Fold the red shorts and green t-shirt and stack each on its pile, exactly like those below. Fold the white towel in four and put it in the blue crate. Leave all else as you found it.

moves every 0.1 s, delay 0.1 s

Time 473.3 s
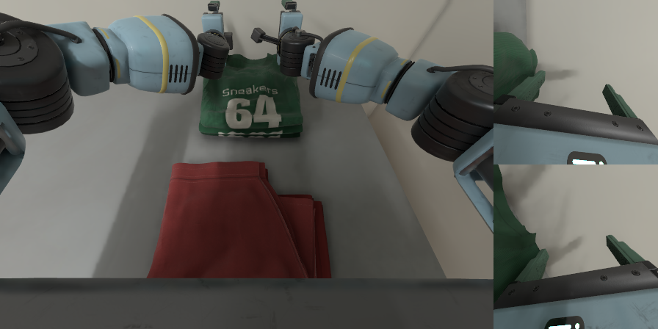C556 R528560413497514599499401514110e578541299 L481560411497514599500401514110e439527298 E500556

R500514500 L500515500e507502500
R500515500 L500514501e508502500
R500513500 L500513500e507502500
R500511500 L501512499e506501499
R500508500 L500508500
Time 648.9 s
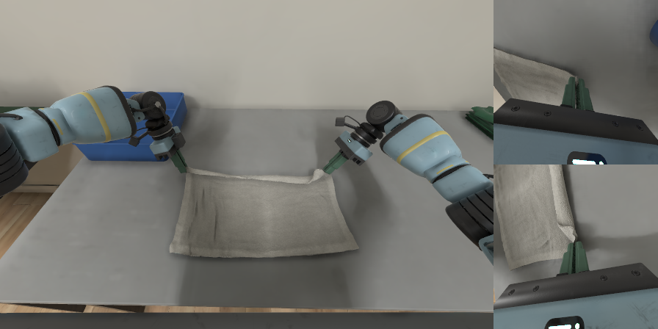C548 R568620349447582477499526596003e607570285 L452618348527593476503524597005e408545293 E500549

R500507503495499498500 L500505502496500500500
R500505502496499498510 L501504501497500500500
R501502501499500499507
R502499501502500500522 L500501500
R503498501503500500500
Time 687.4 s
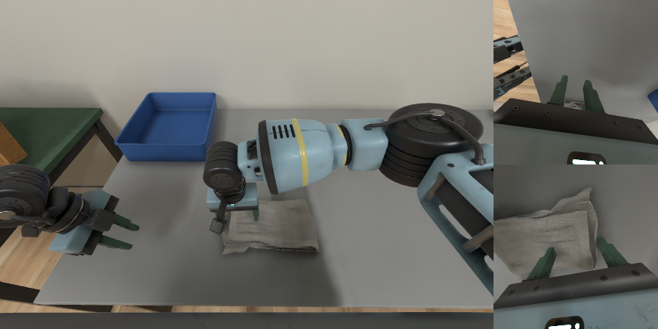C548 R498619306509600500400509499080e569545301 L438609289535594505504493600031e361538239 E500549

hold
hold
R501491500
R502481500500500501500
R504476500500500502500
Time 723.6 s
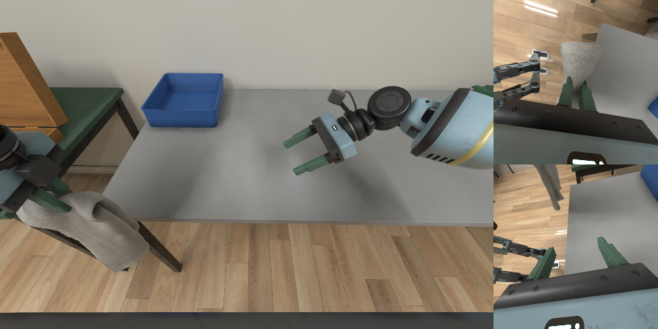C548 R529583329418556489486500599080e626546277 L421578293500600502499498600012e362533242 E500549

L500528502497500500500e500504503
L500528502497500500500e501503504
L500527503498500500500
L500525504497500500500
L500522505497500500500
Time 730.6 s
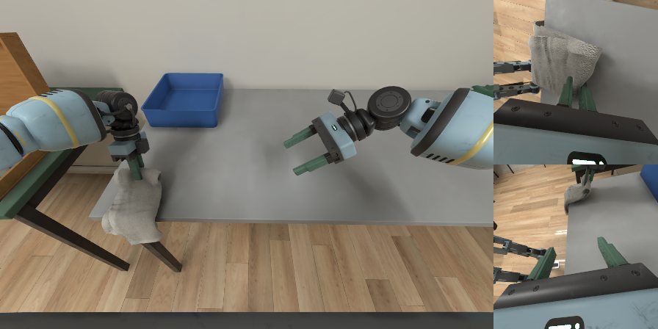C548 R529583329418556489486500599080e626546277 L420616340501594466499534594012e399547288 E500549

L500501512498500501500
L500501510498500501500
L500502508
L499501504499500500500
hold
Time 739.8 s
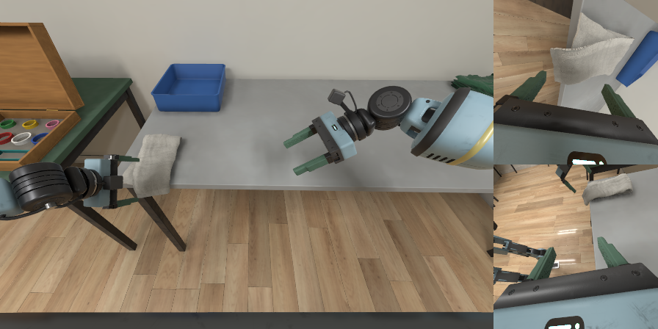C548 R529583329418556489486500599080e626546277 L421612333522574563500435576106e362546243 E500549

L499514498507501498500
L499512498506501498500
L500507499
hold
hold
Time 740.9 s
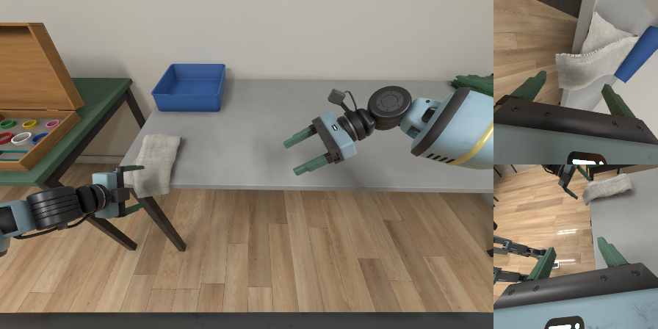C548 R529583329418556489486500599080e626546277 L423620334525567570499428570106e363551242 E500549

L506512516
L506514523
L506514526
L506513525
L505511521
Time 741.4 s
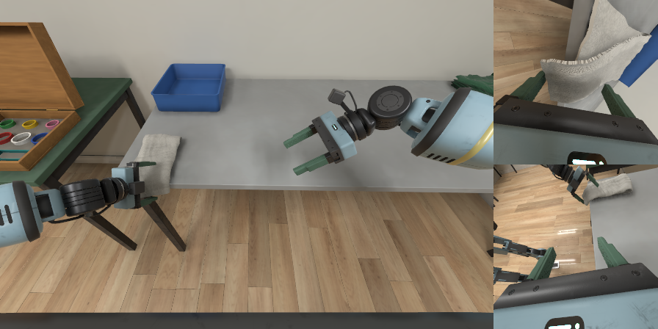C548 R529583329418556489486500599080e626546277 L426628345525567570499428570106e368554253 E500549

L503508516
L501505509
L500501502500500500493
L500497498
L500495496500500500491
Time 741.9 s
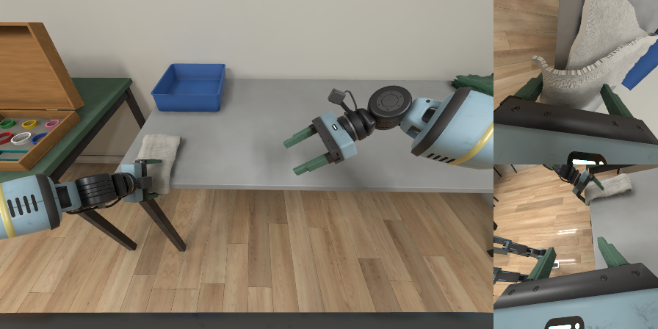C548 R529582329418556489486500599080e626546277 L427630350525567570499428570099e371557259 E500549

L500495495
L500495495500500500490
L500494491500500500491
L500494487500500500490
L500495486
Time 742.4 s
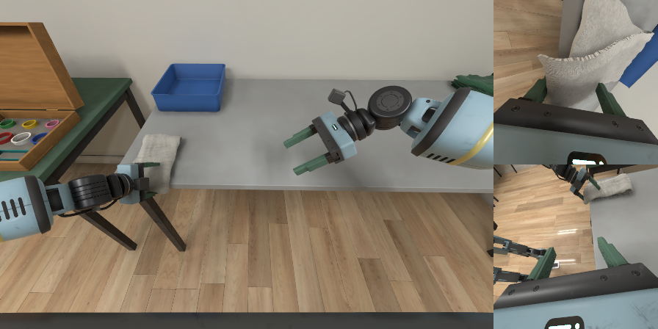C548 R529583329418556489486500599080e626546277 L427627347525567570499428570081e370556256 E500549

L500495488500500500478
L500495491
L500494493500500500488
L500494495
L500494497500500500488e498494498
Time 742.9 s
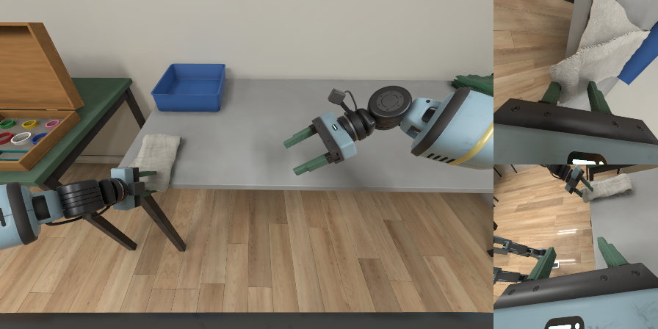C548 R529583329418556489486500599080e626546277 L427624341525567570499428570047e367554251 E500549

L500496497e499495499
L500498497500500500489
L500500496
L500500496500500500490
L500501497
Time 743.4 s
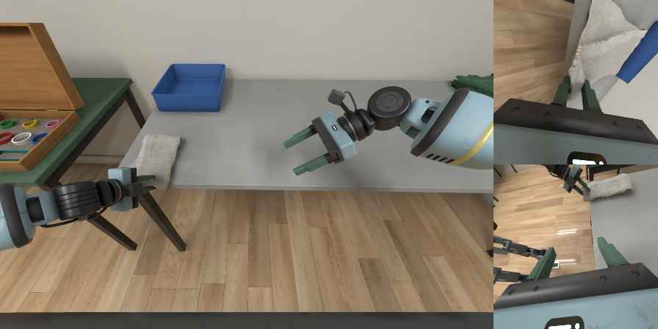C548 R529583329418556489486500599080e626547277 L427623339525567570499428570017e366553250 E500549

L500501497500500500493
L500501498500500500493
L500502498
hold
hold
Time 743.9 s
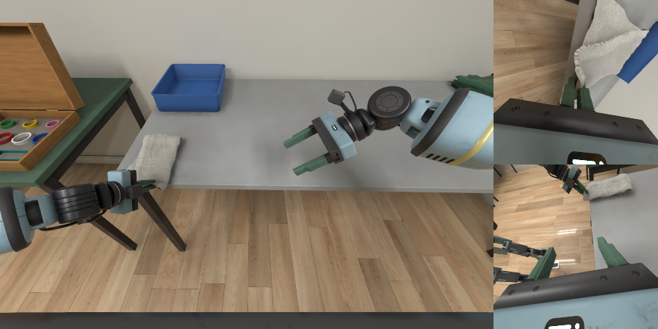C548 R529583329418556489486500599080e626546277 L427624338525567570499428570006e366553249 E500549

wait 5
L500495501
L499489502
L499485503499500500500
L499483504
L500482505499501500500
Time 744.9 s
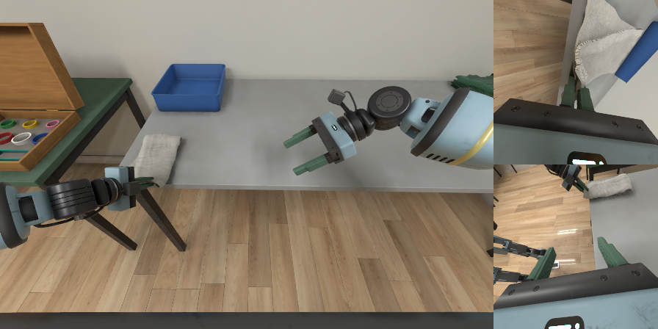C548 R529583329418556489486500599080e626547277 L427619339525568569499429570006e365551249 E500549

L499482506
L499482508499500500500
L499482509498499500500
L499482510498500500500
L499483511498500500500e502488507
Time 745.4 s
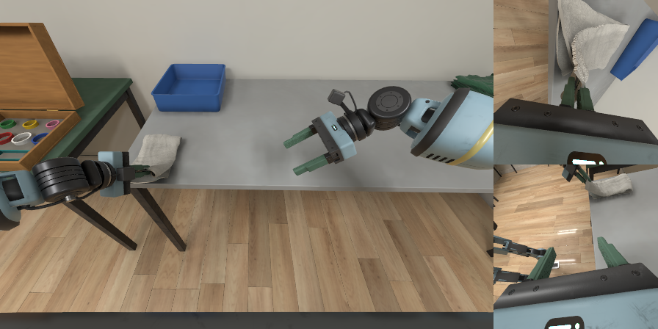C548 R529583329418556489486500599080e626547277 L426610343525569567499430572006e365547250 E500549

L499484511498500500500
L499486510
L499489509499500500500
L499491508
L500495505
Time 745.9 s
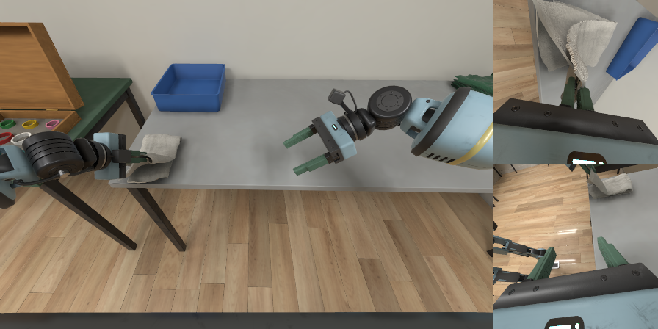C548 R529583329418556489486500599080e626546277 L426602348525571565499433574006e366542253 E500549

hold
L500500500
hold
hold
L499494503
L499488506499500500500
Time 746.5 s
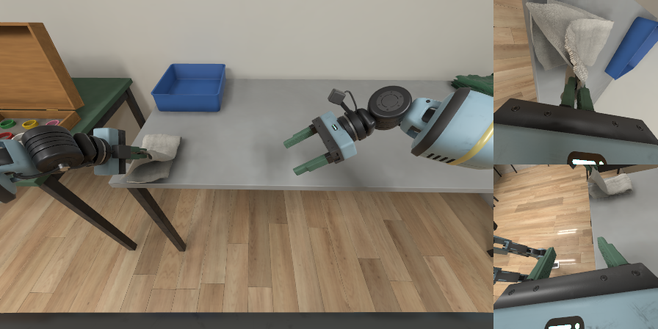C548 R529583329418556489486500599080e626546277 L426600349525571565499433574006e367542254 E500549

L500484508
L500483509
L500482509
L500480509
L499479509
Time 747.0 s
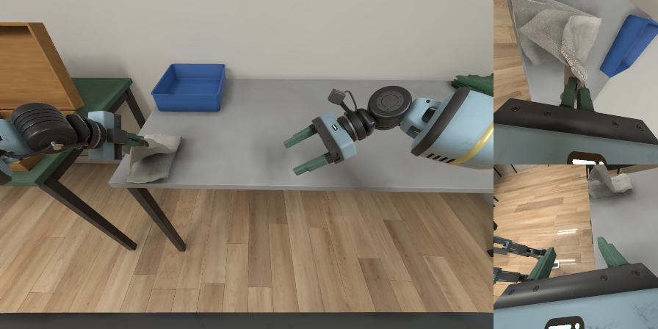C548 R529583329418556489486500599080e626546277 L425591354526572565499433575006e368539256 E500549

L499478508
L500477507
L500475506
L500474504e502488502
L499474502501500501500
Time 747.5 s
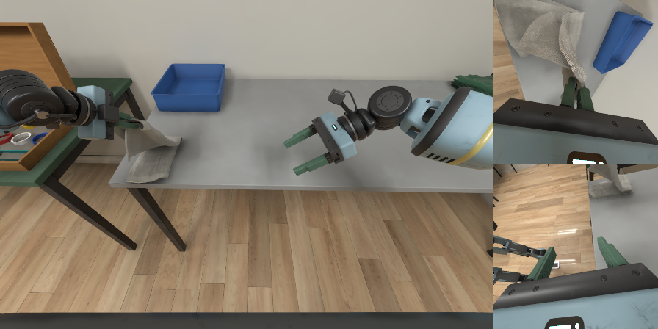C548 R529583329418556489486500599080e626546277 L425578358526572565499433575006e369536258 E500549

L499472502
L499472500501500500500
L499471500502500500500
L500470500502500500500
L500469500502500500500
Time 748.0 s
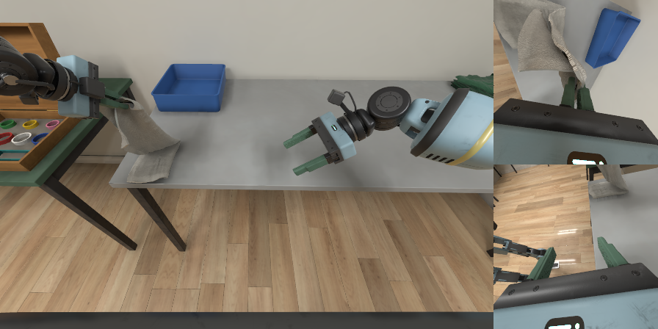C548 R529583329418556489486500599080e626547277 L425563359525570566500432573006e369531258 E500549

L500470500502500500500
L499470500502500500500
L499470500502500500500e502490500
L499471500502500500500e502488499
L500471499503500500500
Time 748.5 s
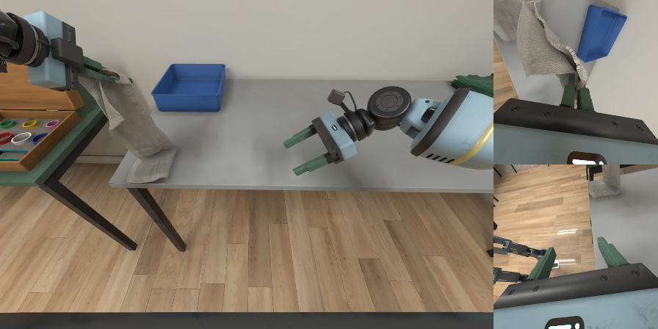C548 R529583329418556489486500599080e626546277 L424545359525568569500429570006e370526258 E500549

L500471497503500500500
L500471495504500500500
L499472493504500500500
L499472491504500500500
L500474489504500500500
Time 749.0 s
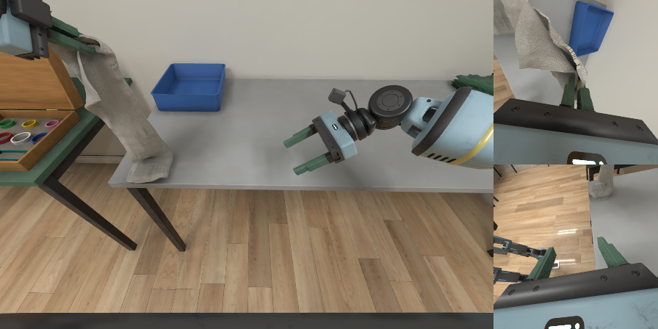C548 R529582329418556489486500599080e626546277 L424529356525563573500424565006e370521256 E500549

L500476488504500500500
L499478487504500500500
L499479486504500500500
L500482486503500500500
L500484487503500500500e497495491
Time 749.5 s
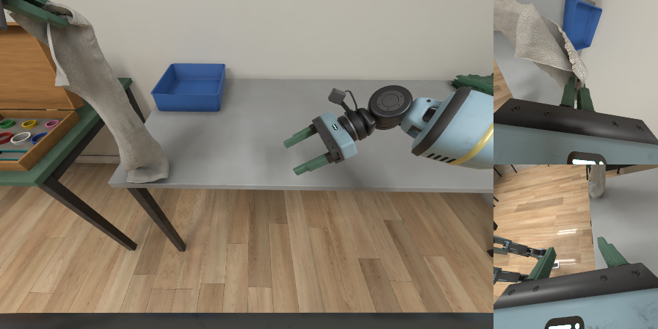C548 R529582329418556489486500599080e626546277 L424516348525557578500420559006e368519251 E500549

L500486486503500500500
L500488484503500500500
L500490483502500500500
L500490483502500500500
L500492484502500500500
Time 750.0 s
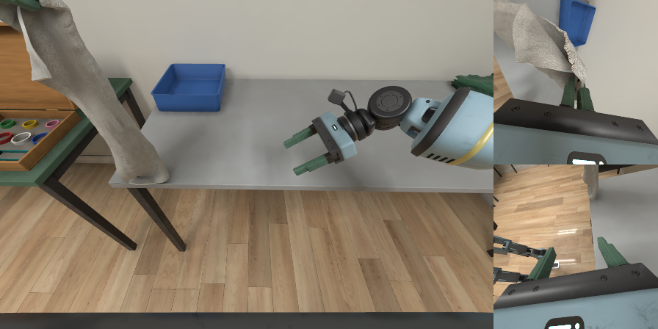C548 R529583329418556489486500599080e626546277 L424509340525554581500417555006e366519246 E500549

L500493484
L500494485502500499500
L500495487
L500497492
Le500504503
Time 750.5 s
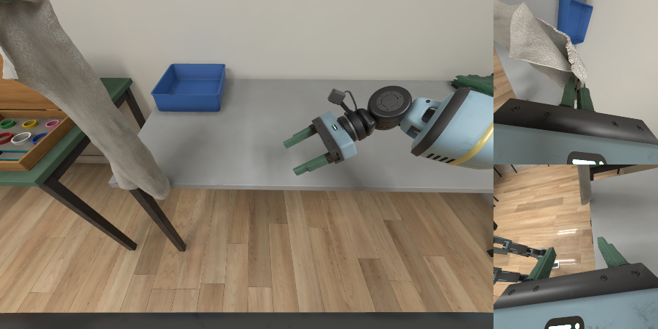C548 R529583329418556489486500599080e626546277 L424507333525551582499415553006e365520242 E500549

hold
hold
hold
hold
hold
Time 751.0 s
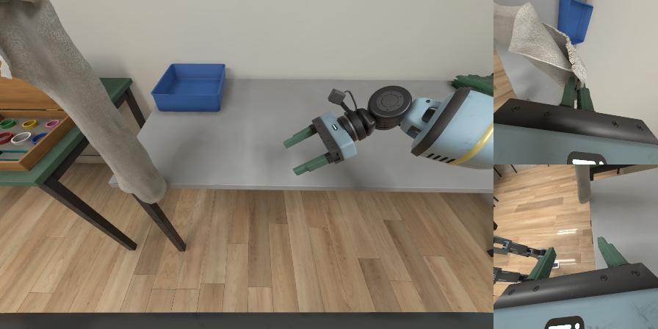C548 R529582329418556489486500599080e626546277 L424507332525551582499415553006e365521243 E500549

hold
hold
hold
hold
hold
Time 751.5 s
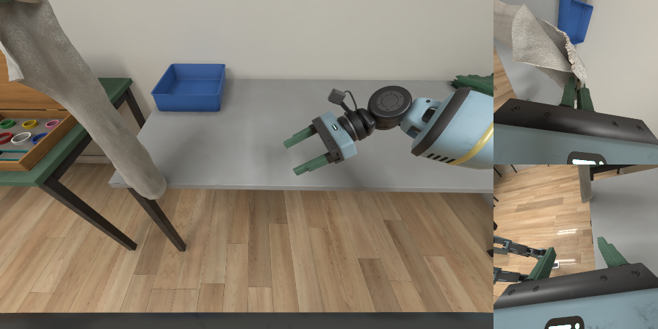C548 R529583329418556489486500599080e626546277 L424507333525551582499415553006e365521243 E500549

hold
hold
L500503496
L500507493499500500500
L499509491498500500500
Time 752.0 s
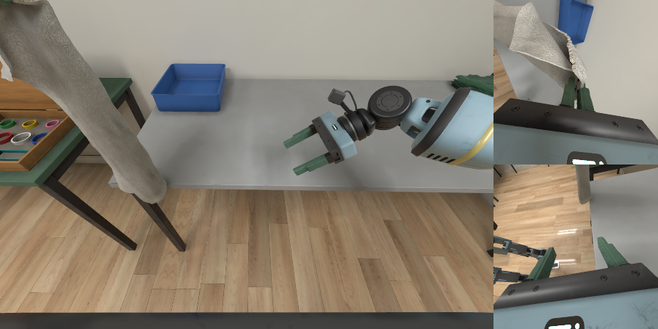C548 R529583329418556489486500599080e626546277 L424508331525552582499416554006e364522242 E500549

L499511490498500500500
L500512492498500500500
L500512494497500500500
L500513496497500500500
L500515499498500500500
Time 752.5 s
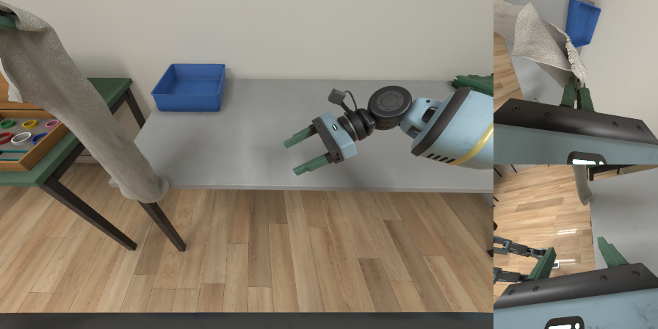C548 R529583329418556489486500599080e626546277 L424514327525555579499418558006e363524239 E500549

L500517500498500500500
L500518500497500500500
L500518500497500500500
L500520500497500500500
L500521499497500500500
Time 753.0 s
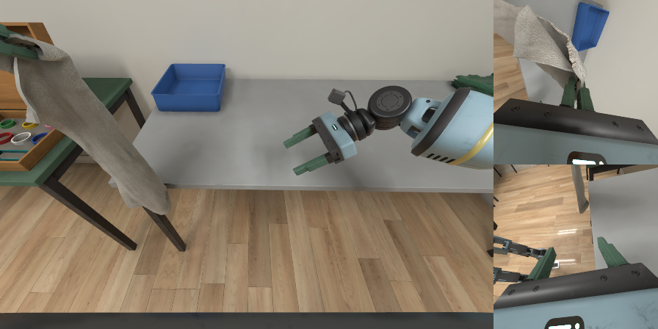C548 R529583329418556489486500599080e626546277 L424524327525559576499421562006e362527238 E500549

L500522500497500500500
L500523500497500500500
L500524500497500500500
L500523500497500500500
L500524500496500500500e499502496
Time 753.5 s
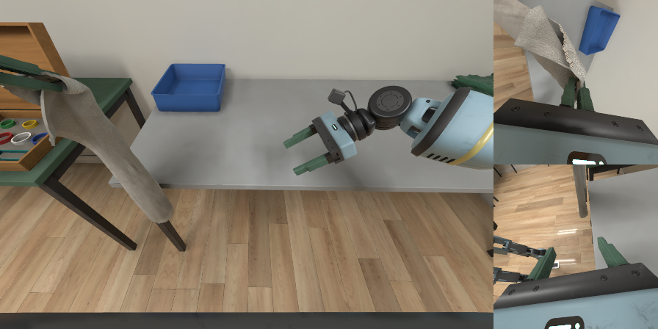C548 R529583329418556489486500599080e626546277 L424537327525564573499425566006e361531236 E500549

L500525500496500500500
L500524501497500500500
L500526502497500500500
L500526504498500500500
L500527506498500500500
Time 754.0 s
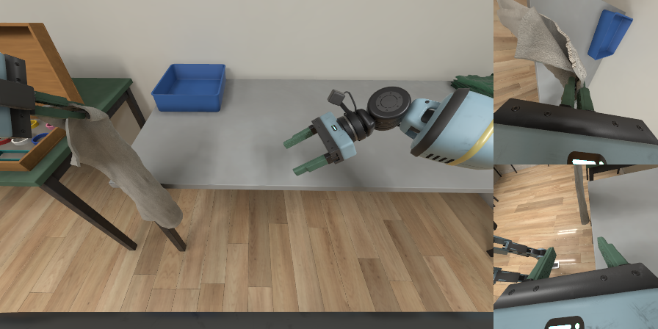C548 R529583329418556489486500599080e626547277 L424552328525568569499429571006e360534235 E500549

L501528508498500500500
L501527511498500500500
L500525512498500500500
L499522513498500500500
L500517514498500500500
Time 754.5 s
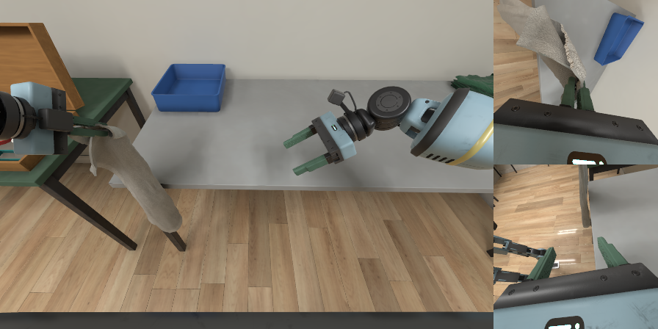C548 R529583329418556489486500599080e626547277 L424566333525571566499432573006e361536238 E500549

L500513517e504497514
L500509520
L500507523
L500507526
L500506528
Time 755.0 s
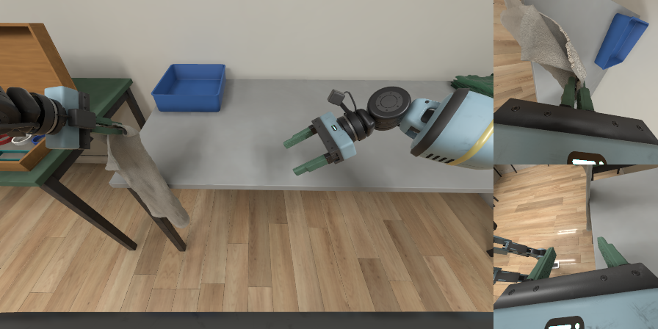C548 R529583329418556489486500599080e626547278 L424572344525572565499433574006e363535246 E500549

L500504530500500500500
L500503530
L500502529e512497522
L500501527e512496520
L500499525501500500500e510498516
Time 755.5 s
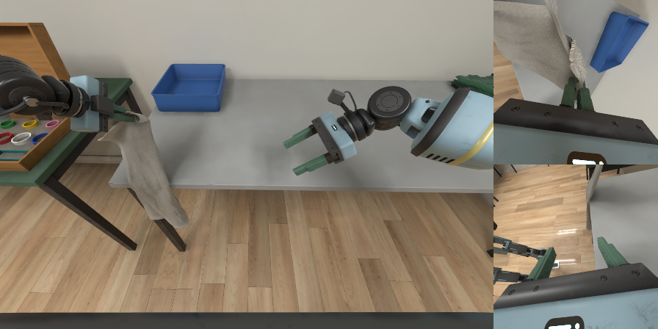C548 R529583329418556489486500599080e626546277 L424574360525572565499433575006e369534258 E500549

L500499523502500500500
L500501522502500500500
L500498522503500500500
L500499521
L500499521502500500500
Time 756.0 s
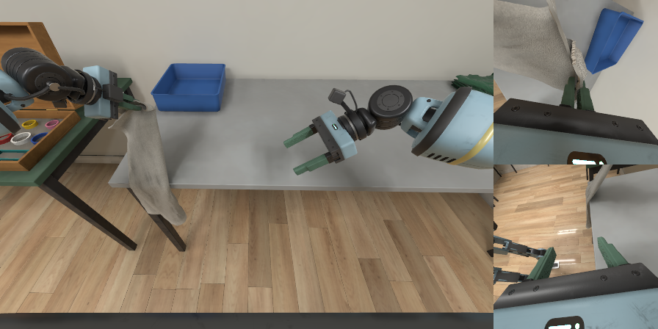C548 R529582329418556489486500599080e626546277 L424574373525570567499431572006e375534267 E500549

L500499520503500500500
L500498519
L500497518502500500500
L500498516503499500500
L500498515
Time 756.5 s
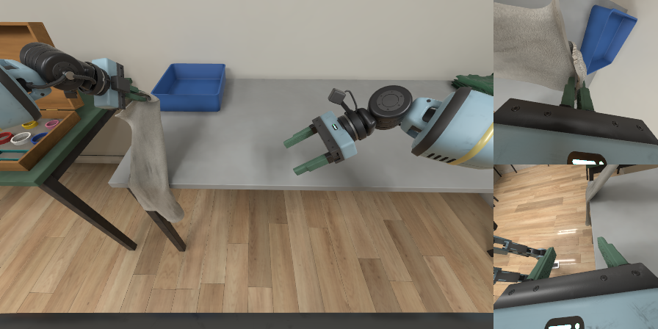C548 R529582329418556489486500599080e626546277 L424573385525567570499428569006e381535274 E500549

L500498515502500500500
L500498514
L500498512502500500500
L500497510
L500498506
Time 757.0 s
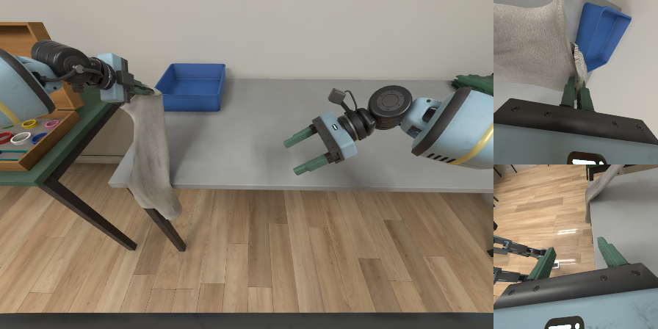C548 R529582329418556489486500599080e626546277 L424572391525565572499426567006e385536278 E500549

hold
hold
hold
hold
hold
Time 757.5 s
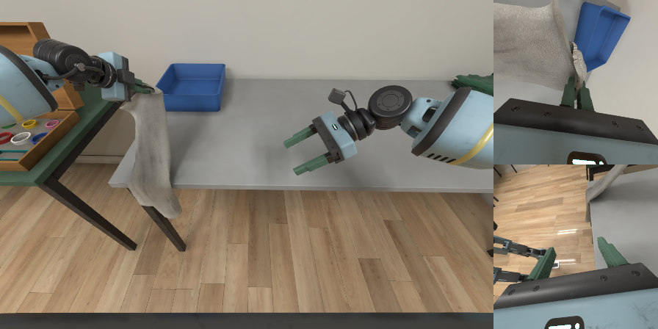C548 R529582329418556489486500599080e626546277 L424571392525565572499426567006e386536279 E500549

hold
hold
hold
hold
hold
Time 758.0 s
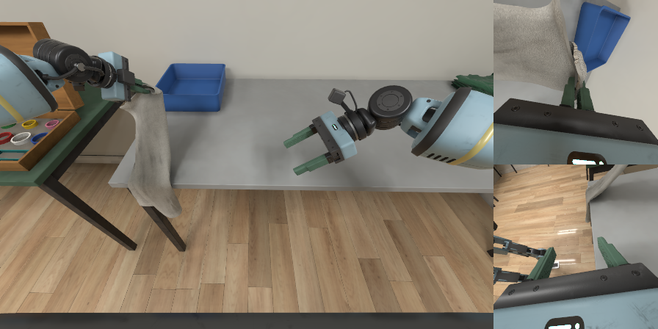C548 R529582329418556489486500599080e626546277 L424571392525565572499426567006e386536279 E500549

hold
hold
hold
hold
hold
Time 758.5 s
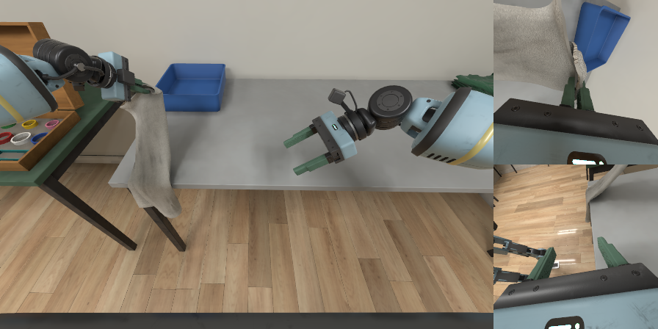C548 R529582329418556489486500599080e626546277 L424571392525565572499426567006e386536279 E500549

hold
hold
hold
hold
hold
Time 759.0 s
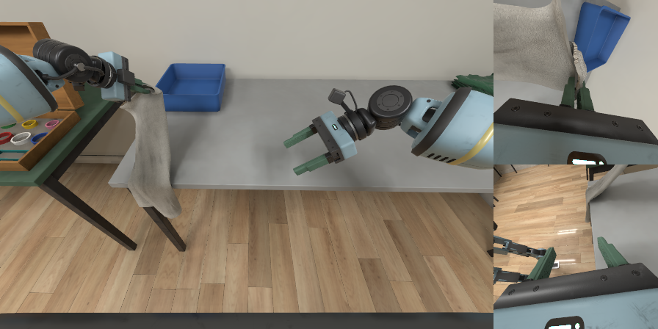C548 R529582329418556489486500599080e626546277 L424571392525565572499426567006e386536279 E500549

hold
hold
hold
hold
hold
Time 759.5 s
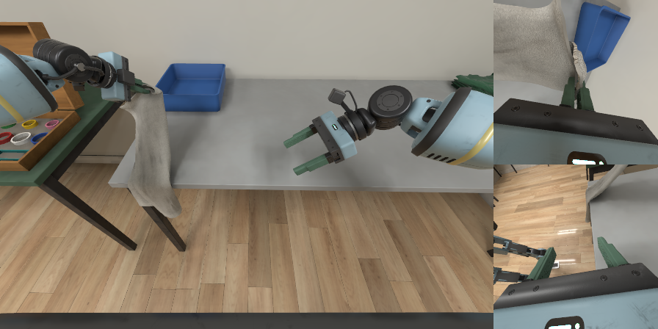C548 R529582329418556489486500599080e626546277 L424571392525565572499426567006e386536279 E500549

L500498503501500500500
L500496506502500500500
L500494508503500500500
L500493509503500500500
L500493510504500500500
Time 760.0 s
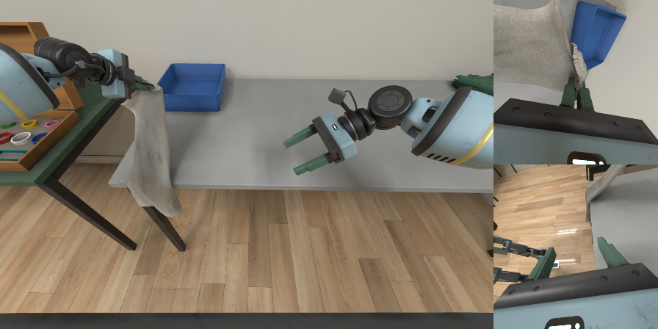C548 R529582329418556489486500599080e626546277 L424569395525562574499424565006e387536280 E500549

L500493511504500500500
L500492511504500500500e507496506
L500491511504500500500
L500491511505500500500
L500493511504500500500
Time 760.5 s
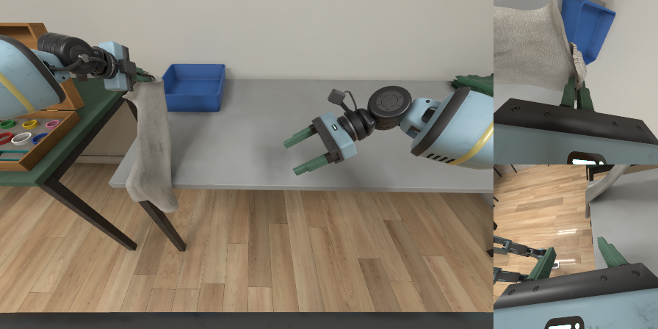C548 R529583329418556489486500599080e626546277 L423565401525557578499419559006e391536283 E500549

L500492510504500500500
L500493509504499500500
L500494508503500500500
L500495507502500500500
hold
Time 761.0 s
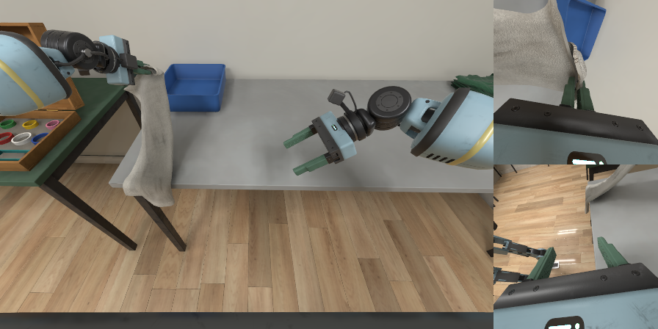C548 R529583329418556489486500599080e626546277 L424562407525552582499416554006e395536286 E500549

hold
hold
hold
hold
hold
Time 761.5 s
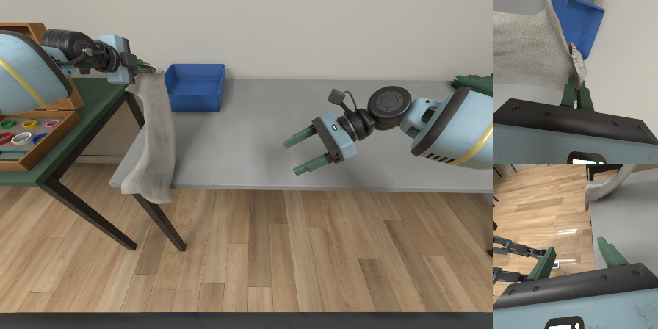C548 R529583329418556489486500599080e626546277 L423561407525551582499415553006e395536286 E500549

hold
hold
hold
hold
hold
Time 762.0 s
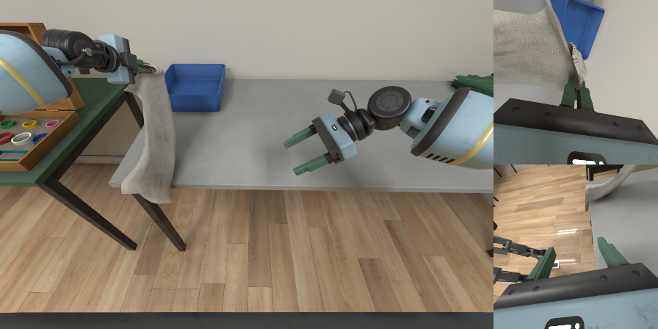C548 R529583329418556489486500599080e626546277 L423561407525551582499415553006e395536286 E500549

hold
hold
hold
hold
hold
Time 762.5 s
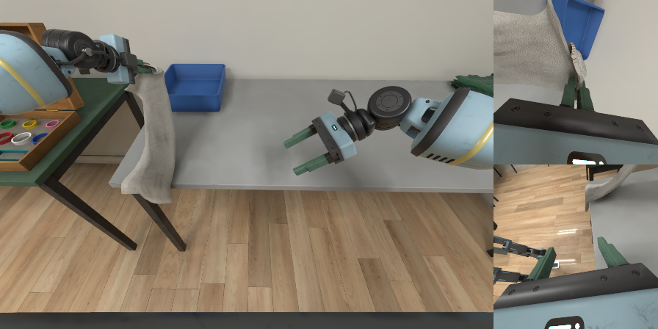C548 R529583329418556489486500599080e626546277 L423561407525551582499415553006e395536286 E500549

R502500499 L500494496499499500500
R504501497500500499500 L500489491498498500500
R506501496500500498500 L499485488498498500500
R506501496500500498497 L499485487497498500500
R507502496 L499485486496497500500
